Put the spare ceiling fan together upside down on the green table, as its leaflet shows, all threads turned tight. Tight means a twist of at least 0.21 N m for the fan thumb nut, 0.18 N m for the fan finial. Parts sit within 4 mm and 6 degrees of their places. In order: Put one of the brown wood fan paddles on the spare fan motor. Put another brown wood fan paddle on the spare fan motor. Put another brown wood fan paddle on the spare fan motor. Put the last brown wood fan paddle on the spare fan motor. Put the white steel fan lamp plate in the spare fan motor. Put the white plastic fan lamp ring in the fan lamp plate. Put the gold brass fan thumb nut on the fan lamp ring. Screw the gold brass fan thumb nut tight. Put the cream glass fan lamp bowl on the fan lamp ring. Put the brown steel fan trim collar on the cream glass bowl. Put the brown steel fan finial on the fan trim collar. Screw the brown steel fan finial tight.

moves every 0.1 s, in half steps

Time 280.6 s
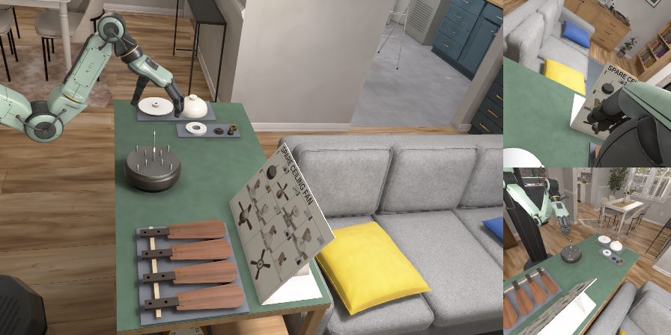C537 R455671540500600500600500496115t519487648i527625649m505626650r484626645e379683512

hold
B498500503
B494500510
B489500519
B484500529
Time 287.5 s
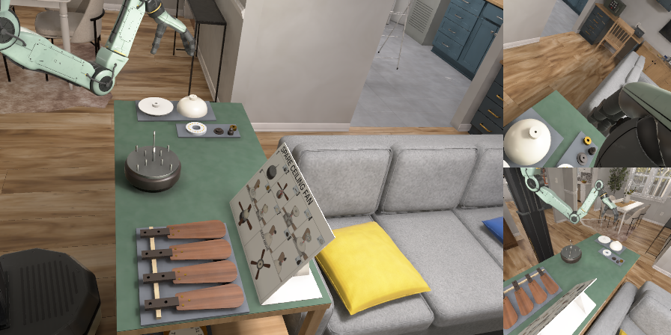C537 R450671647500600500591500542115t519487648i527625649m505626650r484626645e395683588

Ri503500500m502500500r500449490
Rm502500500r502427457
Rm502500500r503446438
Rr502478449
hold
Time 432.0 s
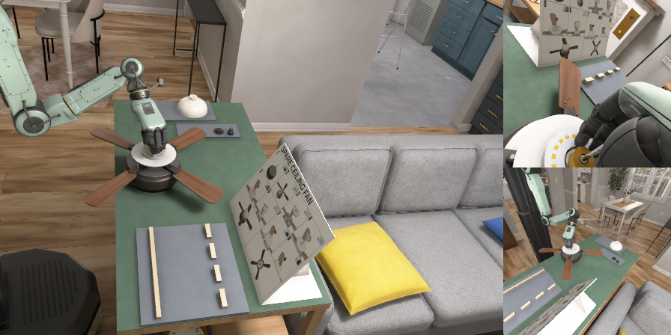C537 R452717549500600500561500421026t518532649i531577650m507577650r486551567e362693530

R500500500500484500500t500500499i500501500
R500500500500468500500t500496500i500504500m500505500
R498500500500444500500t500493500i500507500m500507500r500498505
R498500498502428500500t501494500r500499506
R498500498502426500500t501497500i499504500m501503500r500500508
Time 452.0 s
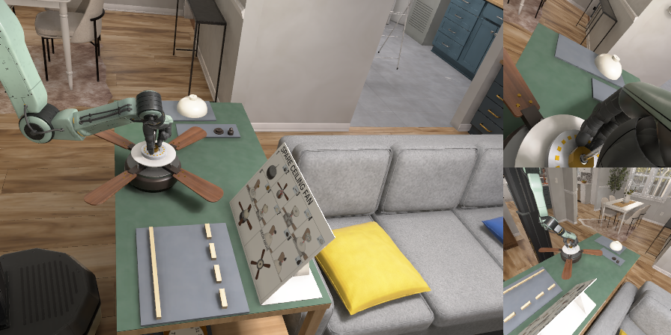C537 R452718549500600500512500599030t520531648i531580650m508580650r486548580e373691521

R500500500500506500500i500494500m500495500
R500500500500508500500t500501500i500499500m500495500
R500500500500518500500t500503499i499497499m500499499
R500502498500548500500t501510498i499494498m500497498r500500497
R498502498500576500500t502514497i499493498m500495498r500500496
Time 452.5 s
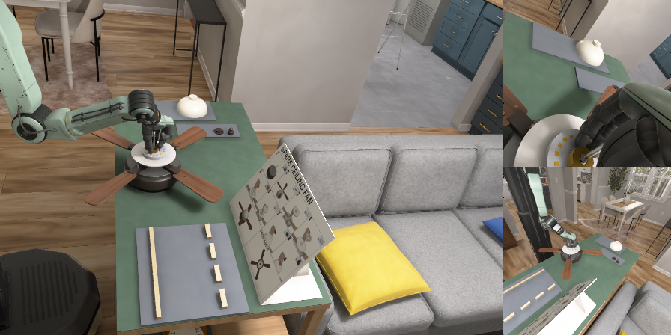C537 R452718549499600500539500592024t518533648i531576650m508577649r486548578e368692522

R498500500498582498500t503514497i499492498m500495498
R498500500498578498500t503514497i498491498m500494498r500500497
R500500500500576498500t504516496i498490497m500493497r500500497
R500500500500570498500r500500497
R500500500500564500500r500501497
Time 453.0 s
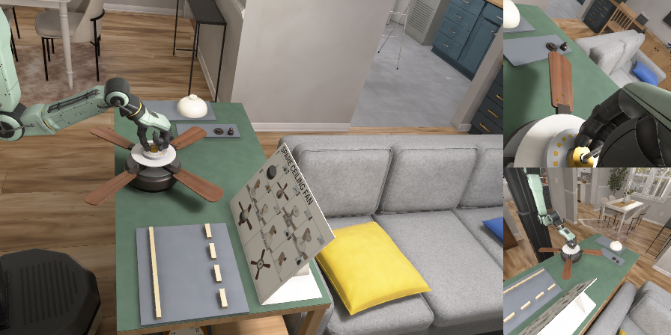C537 R452718549500600500590500544023t518534648i531576650m508576649r486549573e349694523

R500500500498564500500r500501497
R500500500498564498500
R500500500500562498500r500501497
R500500498500562500500
R500500498500564500500
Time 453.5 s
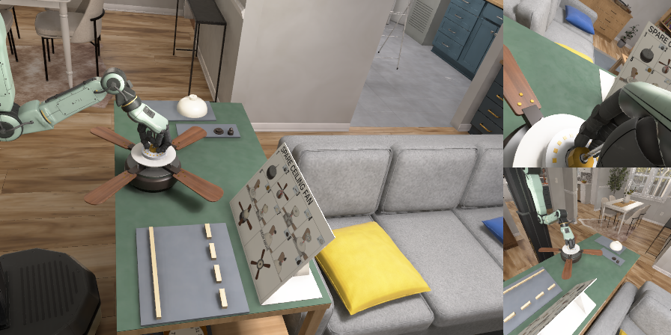C537 R452718549500600500599500485023t519534648i531576650m508576649r486550569e346694522

R500500500498568500500t505516495r500502498
R500500500498570500500
R500500498500574502500
R500500498500580502500
R500498500500568502500
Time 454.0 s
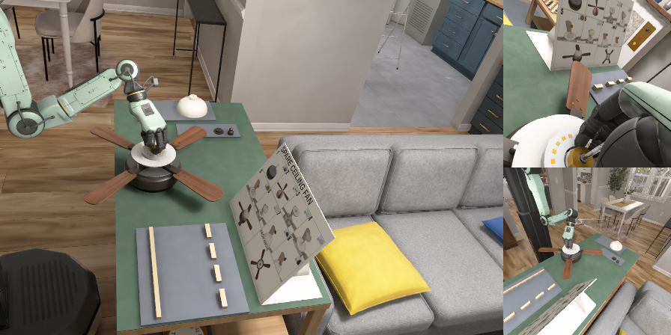C537 R452718549501600500565500424023t520534648i531576650m508576649r486552567e358693528

R500498500500534502500
hold
R500498498500500500500
hold
hold
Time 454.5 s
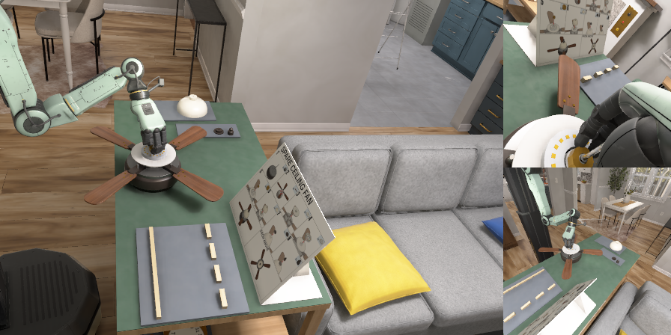C537 R452718549500600500559500419023t520534648i531576650m508576649r486552567e362693530

R500498498500498500500t502509498i499495499m500497499
R500498498500496500500t500501500i500499500m500499500
R500498500500496500500t500499500i500501500m500501500
R500500500500494500500
R500500500500488500500t500500499i500501500m500501500
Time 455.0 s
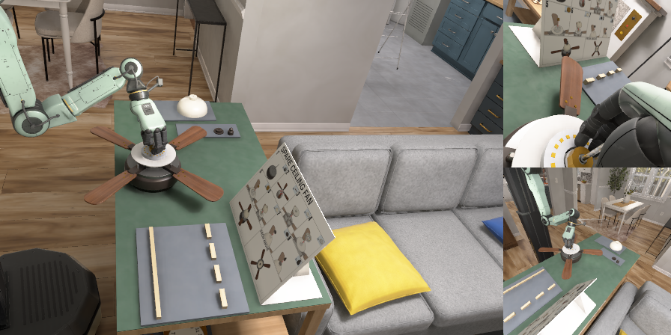C537 R452718549500600500563500422027t519531648i531577650m508577649r486552567e361693530

R500500500500478500500t500499500i500501500m500502500
R500502500500454500500t500496500i500504500m500505500
R500502500500430500500t500494500i500507500m500508500r500498505
R498500500500424500500i500507500r500496508
R498500500500430500500t500499501i499506500r500497509
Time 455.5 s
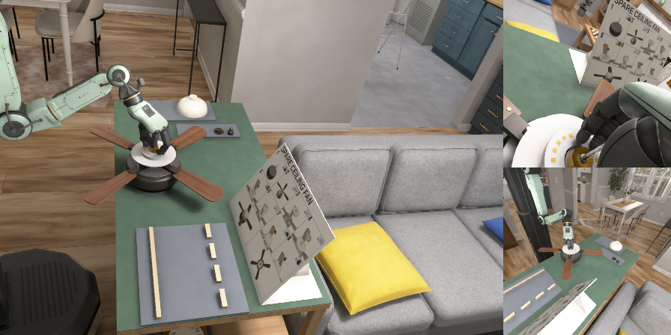C537 R452718549500600499591500459039t519526648i531584650m508584649r486550572e351694524

R500500500502432500500m500501501r500499507
R500500500502434498500i500501500
R500500500502436498500t500501500i500499500r500500503
R500500500500436498500
R500500498500436500500i500499500
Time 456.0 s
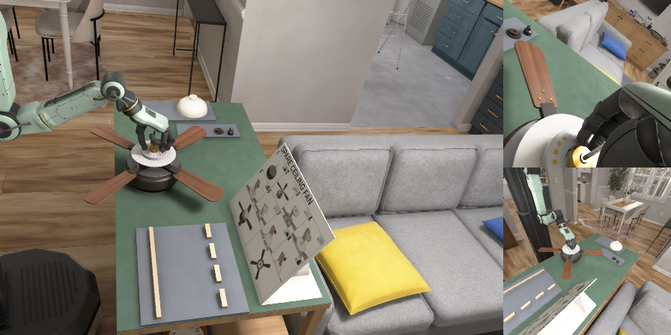C537 R452718549500600499598500520040t519527649i530585650m508586650r486548579e346694522

R500500498502436500500
R500500500502436500500
R500502500500434500500
R500500500500428500500
R500500500500424502500
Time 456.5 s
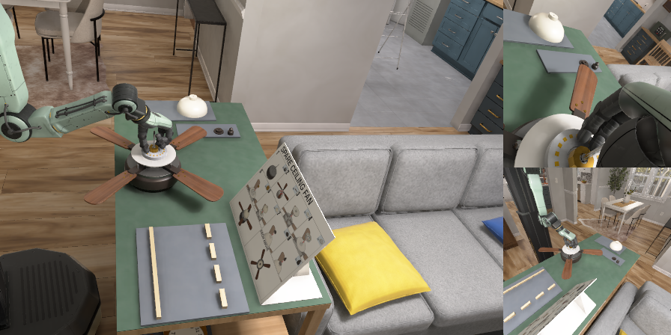C537 R452718549501600500560500580039t520527649i531585650m508586650r486548580e356693523

R500502500500416502500
R502502500500410502500
R502500498502436502500
R500500498501472504500
hold
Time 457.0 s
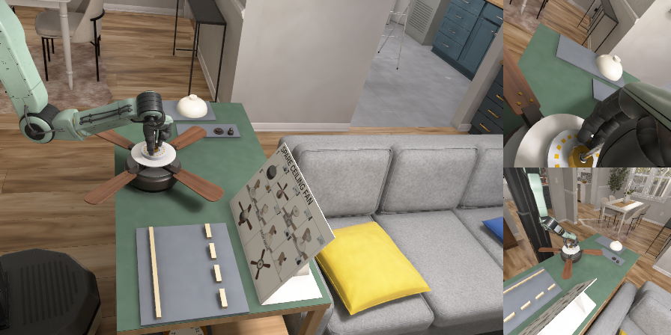C537 R452718549500600500510500599039t520527649i531585650m508586650r486548580e373691521

hold
R498500502500502500500
hold
Rt500503500i500497500m500497500
Rt500505500i500495500m500494500
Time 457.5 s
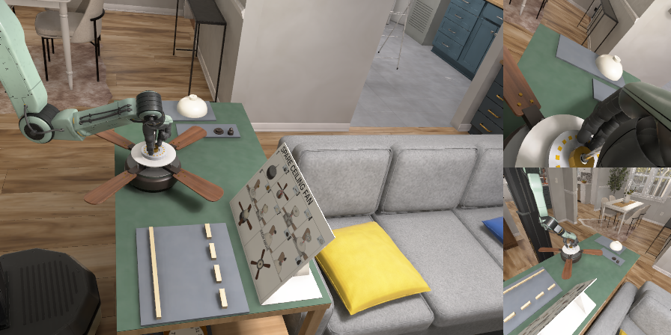C537 R452718549500600500511500599036t520528649i531583650m508584650r486548580e373691521

R500500500500502500500t500506500i500495500
Rt500505500i500495500m500494500
R500500500500502500500t500505500i500495500m500494500
R500500500500504500500t500502500i500495500m500498500
R500502500500506500500t500502499i500499500m500498499
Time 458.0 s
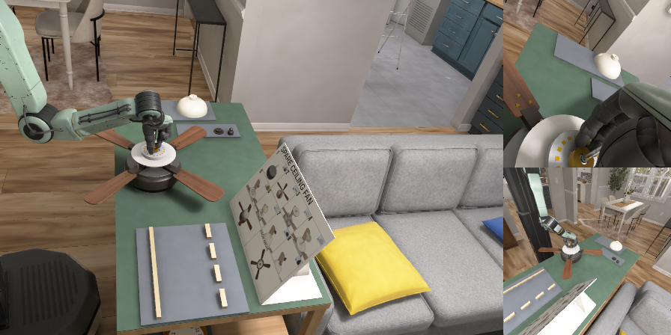C537 R452718549500600500514500599026t519533649i531577650m508578651r486548580e373691521

R500502500500510500500t501509498i499497499m500495498r500500498
R500502500500522500500t502516496i499494498m499492497r500500496
R500500500500554500500t502519494i499492497m499490496
R500500500500580500500r500500496
R500500500500582498500t502518495i499491498r500500497
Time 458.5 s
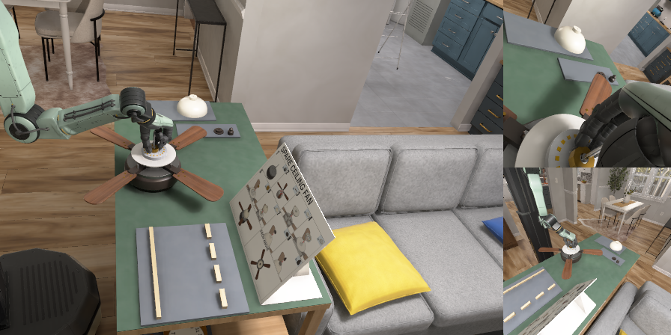C537 R452718549499600500557500583023t519535648i531577650m508577650r487548575e362693522

R500500500498578498500m500490497r500500497
R500500500500574500500r500501497
R500500500500568498500
R498500500498564498500r500501497
R498500500498562500500
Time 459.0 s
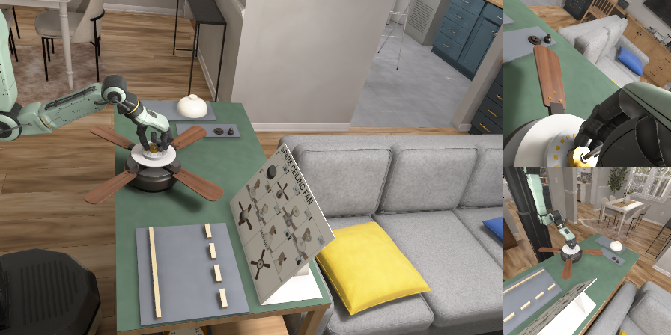C537 R452718549500600500593500536023t520535648i531576650m508577650r486550571e347694522

R500500500500562500500r500501497
R500500500500562500500
R500500500500564500500
R500500502500566500500i498491497r500501499
R500500502500568500500
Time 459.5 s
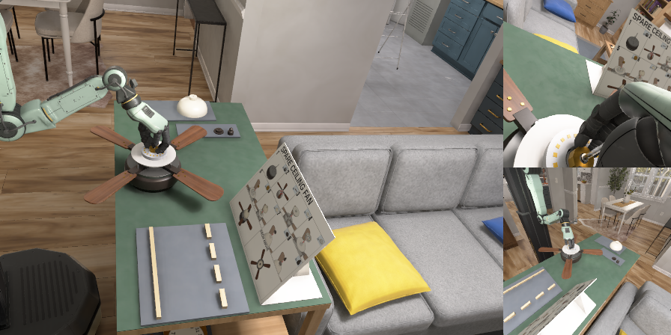C537 R452718549501600500595500469023t520535649i531576650m508577650r486551567e348694522

R500500500500570502500
R500500500500574502500
R500500500500580502500
R500500500500562502500
R500498500500528502500
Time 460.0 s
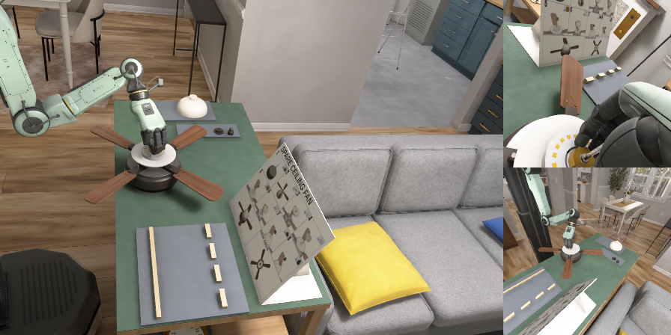C537 R452718549501600500561500420023t520534649i531576650m508577650r486551567e361693530

hold
hold
hold
Ri499492497m499491496
R498500500500498500500t501508498i499496499m500496498
R498500500500496500500t500499500i500500501m501500500
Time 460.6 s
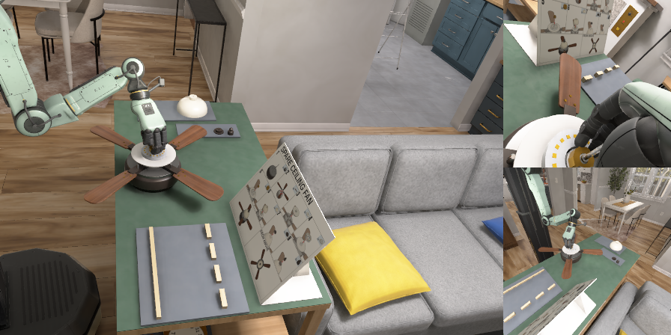C537 R452718549500600500559500419023t520534649i531576650m508577650r486551567e362692530

R500498500500496500500i500501500m500501500
R500500500500494500500
R500502500500488500500t500499500i500501499m500501500
R500502500500476500500i500501500m500502500
R500502500500454500500t500495500i500505500m500506500r500499501
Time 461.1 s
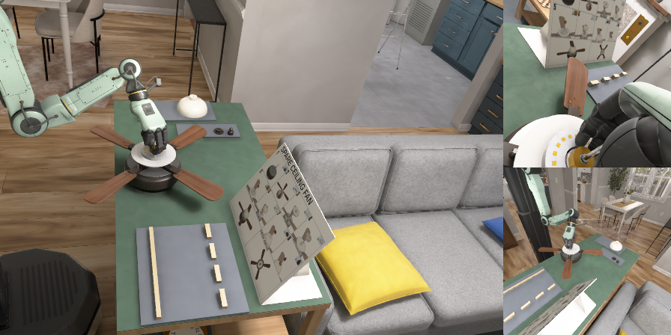C537 R452718549500600500566500424027t520532649i531578650m508579650r486551567e359693529

R498502500500432500500t499492500i500507500m500509500r500498506
R498502500500424500500t499492500m500509500r500497508
R498502500500428498500t499494499i499503500m500506499r500498508
R500502500502432498500t499497499i499502500r500499506
R500500500502436498500t500501500m500499500r500500504
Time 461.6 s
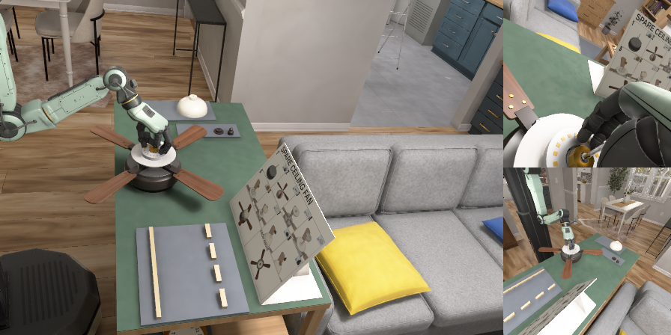C537 R452718549500600499597500477044t520524648i531585650m508589649r487548576e347694522

R500500500500438498500t500503500m500497500
R500500500500438500500t500504501
R500500500500438500500i501499500m500498500r500500501
R500502498502438500500
R500502498502436500500i500501500m500501500
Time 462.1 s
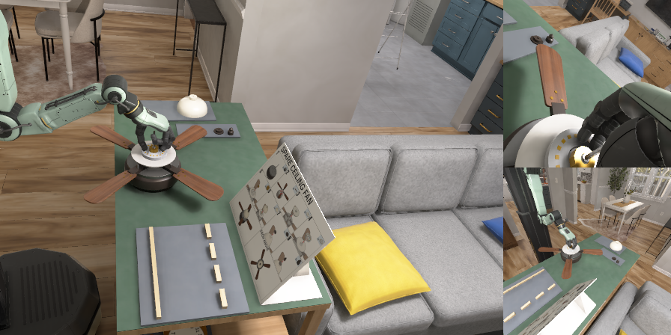C537 R452718549500600500591500542039t520527649i531586650m508586649r486548580e348694522

R502502498500434500500i500499500m500499500
R502502498500430500500
R500502498500426502500i500499500
R502502500500420502500
R502502500500412502500t499499499
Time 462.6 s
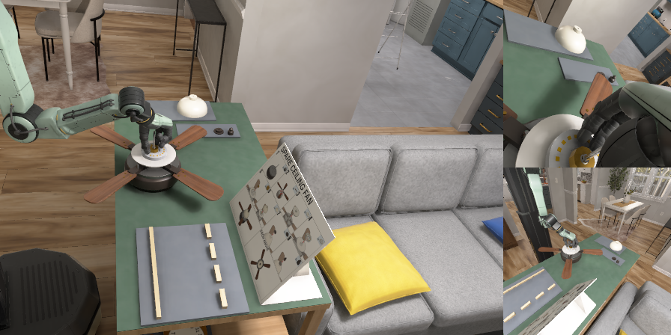C537 R452718549501600499542500591038t520528649i531585650m508585649r486548580e364693522

R502502498502428502500
R500500498502466502500
R498500500500492502500t500499500
hold
hold
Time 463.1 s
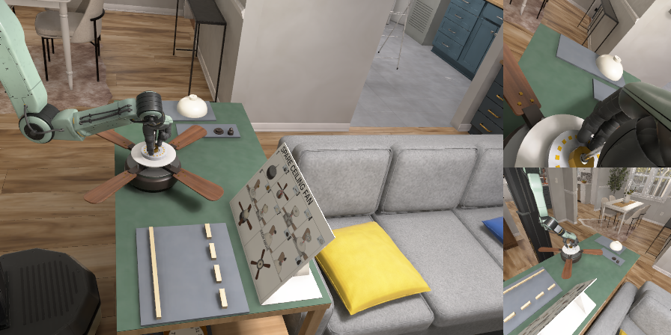C537 R452718549500600500511500599039t519527648i531585650m508585649r486548580e373691521

hold
Ri500499500m500499500
R500500500500502500500t500504500i500496500m500496500
R500500500
R500500500500502500500i500496500m500496500
